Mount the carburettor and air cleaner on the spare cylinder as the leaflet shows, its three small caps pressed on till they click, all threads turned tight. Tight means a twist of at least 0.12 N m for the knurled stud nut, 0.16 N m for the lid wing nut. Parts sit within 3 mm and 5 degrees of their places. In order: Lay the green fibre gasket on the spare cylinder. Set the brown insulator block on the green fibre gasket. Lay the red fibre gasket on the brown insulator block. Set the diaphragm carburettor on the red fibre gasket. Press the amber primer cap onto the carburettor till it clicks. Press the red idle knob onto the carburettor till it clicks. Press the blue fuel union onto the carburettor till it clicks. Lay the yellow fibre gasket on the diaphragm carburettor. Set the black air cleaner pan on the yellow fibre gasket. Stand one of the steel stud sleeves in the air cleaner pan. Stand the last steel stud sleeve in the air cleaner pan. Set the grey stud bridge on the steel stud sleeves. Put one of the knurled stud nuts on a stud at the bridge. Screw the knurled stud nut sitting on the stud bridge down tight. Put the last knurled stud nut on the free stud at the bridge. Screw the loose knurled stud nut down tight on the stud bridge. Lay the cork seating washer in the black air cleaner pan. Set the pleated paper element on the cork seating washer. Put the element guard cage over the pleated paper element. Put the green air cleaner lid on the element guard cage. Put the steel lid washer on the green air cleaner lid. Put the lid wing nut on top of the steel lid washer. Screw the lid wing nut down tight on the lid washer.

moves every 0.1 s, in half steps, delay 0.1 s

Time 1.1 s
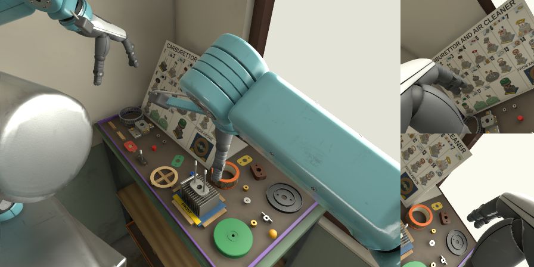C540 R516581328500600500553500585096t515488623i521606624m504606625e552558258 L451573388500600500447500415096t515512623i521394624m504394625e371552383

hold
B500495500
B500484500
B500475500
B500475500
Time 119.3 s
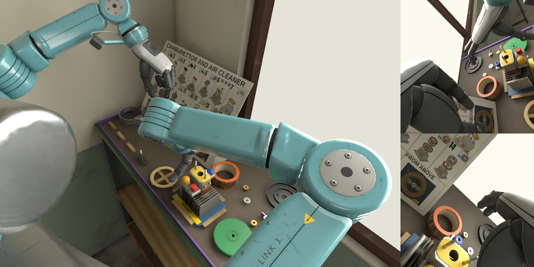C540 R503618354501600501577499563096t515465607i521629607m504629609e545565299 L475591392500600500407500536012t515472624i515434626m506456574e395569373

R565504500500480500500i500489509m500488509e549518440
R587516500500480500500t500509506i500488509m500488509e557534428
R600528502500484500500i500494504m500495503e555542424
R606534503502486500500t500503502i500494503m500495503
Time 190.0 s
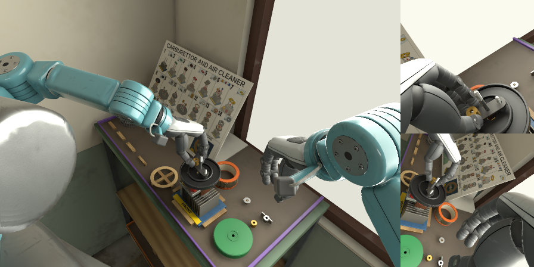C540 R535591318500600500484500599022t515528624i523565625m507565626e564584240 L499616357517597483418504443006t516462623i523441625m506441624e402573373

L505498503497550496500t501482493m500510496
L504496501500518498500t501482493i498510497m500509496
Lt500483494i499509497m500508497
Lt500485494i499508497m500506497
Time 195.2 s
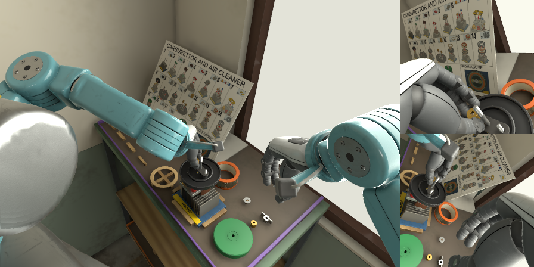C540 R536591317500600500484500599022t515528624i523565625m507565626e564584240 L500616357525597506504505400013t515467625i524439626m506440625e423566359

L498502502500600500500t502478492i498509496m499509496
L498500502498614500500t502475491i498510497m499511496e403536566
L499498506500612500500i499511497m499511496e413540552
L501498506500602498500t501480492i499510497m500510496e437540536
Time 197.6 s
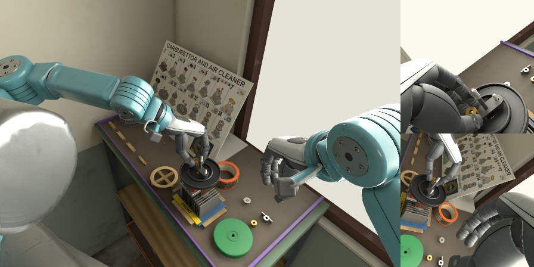C540 R535591318500600500484500599022t515528624i523565625m507565626e564584240 L499616357515597481411504454006t516462623i523441624m505442624e401575374

L503498504500518498500t500501500i500499500m501499500
L500498500500472498500i500498500m501497500
L497500496500434498500t499500499
L497500494500414500500
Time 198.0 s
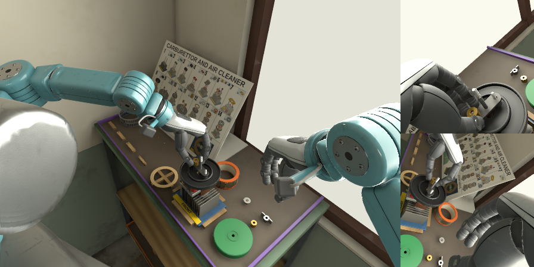C540 R535591318500600500484500599022t515528624i523565625m507565626e564584240 L499616357515597481411505455010t517465624i523439624m506440624e400578375

L499500494498400500500
L501500494498388500500
L503500495500382500500t501499500
L503500495502392500500t500504501i500500501m500501501
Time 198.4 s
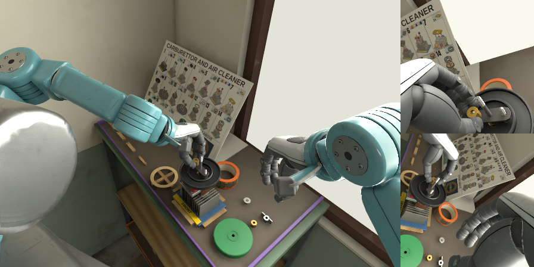C540 R535591318500600500484500599022t515528624i523565625m507565626e564584240 L500616357525597496467504406011t515465623i523438624m506439624e410568368

L502500498502436500500i500502501m500502501
L500500500500492502500t500503501
L498502502498552502500t500494499i500502499m500502499e454498532
L498502502498594500500t502480494i499507497m499508496
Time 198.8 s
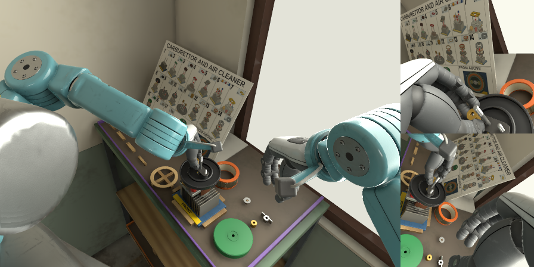C540 R535591318500600500484500599022t515528624i523565625m507565626e564584240 L500616357524597504497505400014t515469624i523440625m506441625e423566360

L496502503500612500500t503470488i498513495m499513494
L499500504500614500500t503475489i498512496e412542556
L501500506500604500500t501478490i498511496e431538539
L503498506500592498500t500481492i498510496m500510495
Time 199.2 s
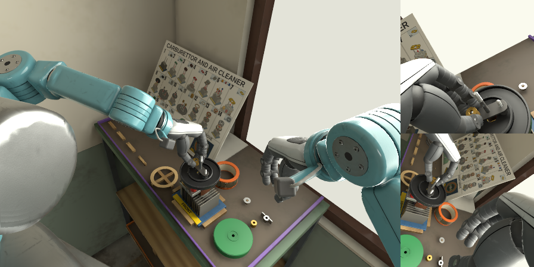C540 R535591318500600500484500599022t515528624i523565625m507565626e564584240 L499616357519597486426505432005t517462623i524442624m506442624e405571372

L505498505498576498500t499485494i498508497m500508496
L505498503498544498500t499487495i499506498m500507497
Lt499489497i499505499m500505498
L502498502500502498500t498491497i499504499m500504498
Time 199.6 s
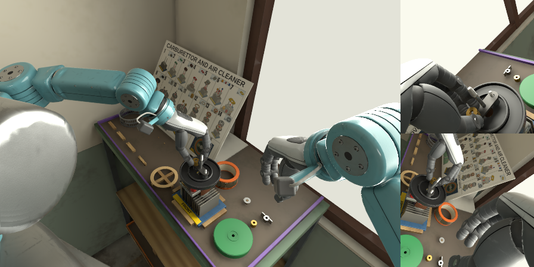C540 R535591318500600500484500599022t515528624i523565625m507565626e564584240 L500616357512597478405505471006t517463623i523442624m506443624e400580376

Lt498492497
Lt498493498i500502499m500503499
Lt498496498m500502499
L500498500500498500500t500499500i500501500m500501500
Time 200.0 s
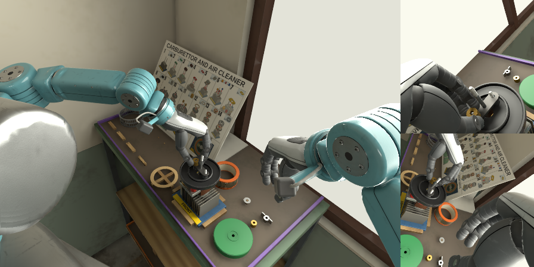C540 R535591318500600500484500599022t515528624i523565625m507565626e564584240 L500616357512597478404505471008t516464624i523441625m506443625e400580376

L500500500500486500500t501500500i500499500m500499500
L498500498500454500500t500501500i500498500m500498500
L495502495500428500500t500501500i500497500m500497500e517478489
L497500492500412500500t500502500
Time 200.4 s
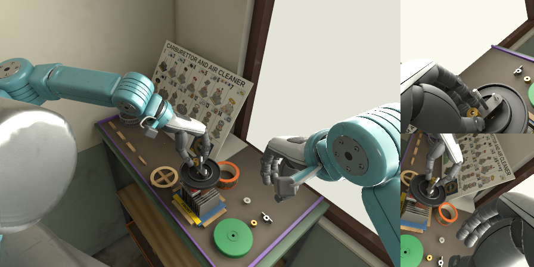C540 R535591318500600500484500599022t515528624i523565625m507565626e564584240 L500616357516597482414505450011t516466624i524439625m506441625e400577375

L499500494500396500500i499499500m500499500
L501500494500386500500t500501500m500499499
L503500495500382500500
L502500498500404502500t499498500i501503500m500502500
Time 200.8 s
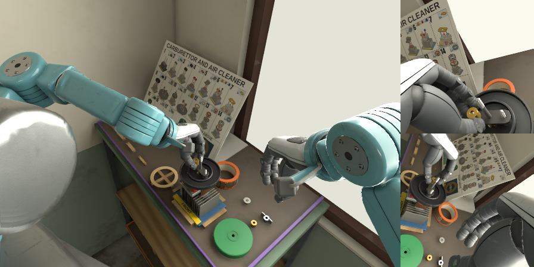C540 R535591318500600500484500599022t515528624i523565625m507565626e564584240 L500616357525597498474505404014t516467624i523438625m506439624e413570368

L500500498502452502500t499494499i500502500m500502500
L498502500502510502500t501483495i499507498m500508498
L496502503500566502500t502477491i498509496m500510495e442502542
L497500505498602500500
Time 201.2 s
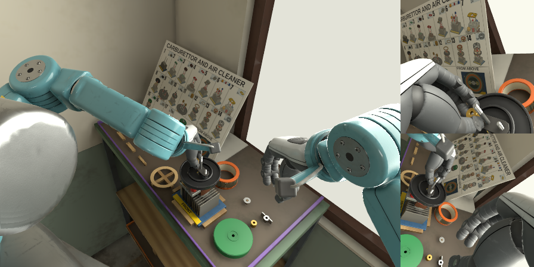C540 R535591317500600500484500599022t515528624i523565625m507565626e564584240 L500616356525597504493506400008t517464624i523441625m506441624e423569361

L497500505498618500500t501478491i499510497m499511496
L499500506500616500500t500479492i499509497e413540550
L501500506500604498500t500480492
L503500508500594498500t499484493i499507497m500508496
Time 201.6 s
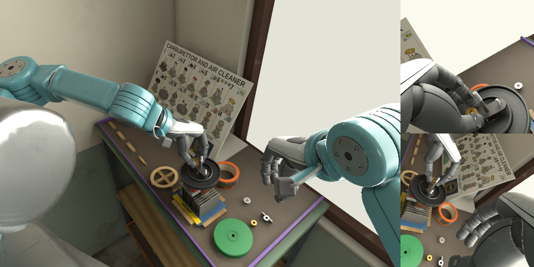C540 R535591318500600500484500599022t515528624i523565625m507565626e564584240 L500616356518597484422505438006t518462623i523442624m505442624e404575373

L503500506500564498500t499493497i499503499m501504498e490534512
L503498504500524498500t499500500i500499500m500499500
L500498500500478498500t499500500i500498500m500498500
L498498498500438500500t499501500i500498500m500497500e505470491
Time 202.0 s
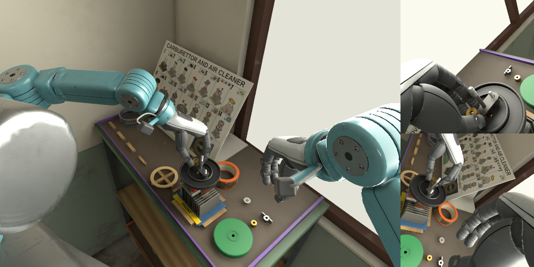C540 R535591318500600500484500599022t515528624i523565625m507565626e564584240 L500616357512597479406505467009t519465624i523441624m506441624e400581376

L495500497500414500500i500498500
L499500494500400500500
L501500494500390500500
L501500494500384500500e599460434
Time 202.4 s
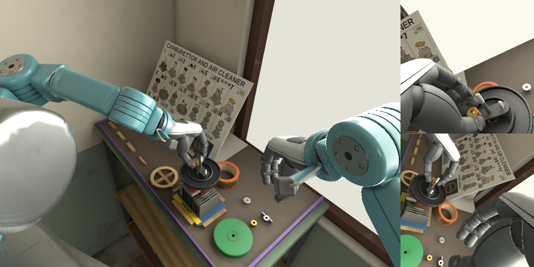C540 R535591318500600500484500599022t515528624i523565625m507565626e564584240 L500616357523597491446505416012t518466624i523438624m506439624e406573372

L501500496500388500500t498502501i500500501m501500501
L502500498502430500500i500502501m501502501
L500502498502486500500i500503501
L498502500500546502500t500493498i500502499m500502499e460500529
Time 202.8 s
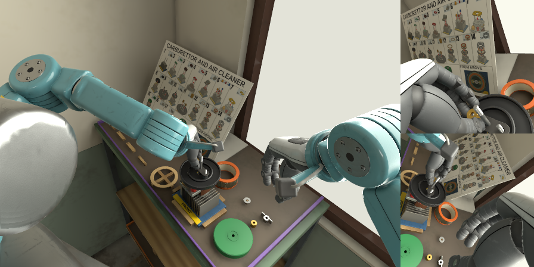C540 R536591317500600500484500599022t515528624i523565625m507565626e564584240 L500616357524597507505506400014t516468625i523439625m507440625e424568360

L498502502498592502500t501480493i499508497m499508496
L498502502498612500500t502474490i498510496m499511495e399528567
L499500504498614500500t501480492m499509496
L501498506500606500500t501482493i499508497e433540539
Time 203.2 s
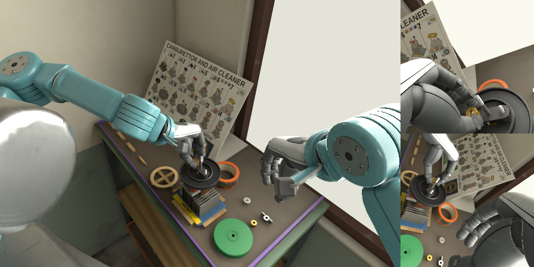C540 R535591318500600500484500599022t515528624i523565625m507565626e564584240 L500616356522597490443505418007t516462623i523441625m506441624e410571370

L505500505500596498500t500485495m500508497
L505498505498578498500t500491497i499505498m500505498
L505498503498542498500t500497499i499501500m500501500
L502498502500500498500t500500499i499499500m500499500
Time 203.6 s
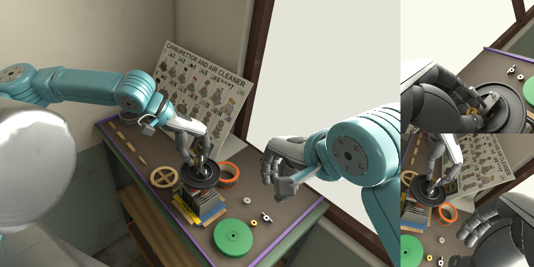C540 R535591318500600500484500599022t515528624i523565625m507565626e564584240 L500616357512597479405505468007t516464624i524441624m506441624e400580376

L498500498500456500500t500500499i500498500m500498500
L495500495500426500500t500500499i500497500m500497500
L497500494500406500500
L499500494500394500500
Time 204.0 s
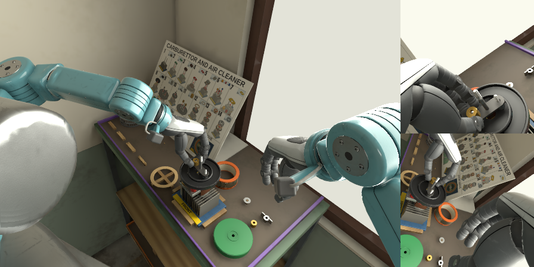C540 R535591318500600500484500599022t515528624i523565625m507565626e564584240 L499616357519597485423505436012t516465623i523438625m506439625e401576374

L501500496500386500500
L504500497500382500500
L503500495502408500500t499503501i501503500m501503500
L501500496502456500500t499503501m501503501
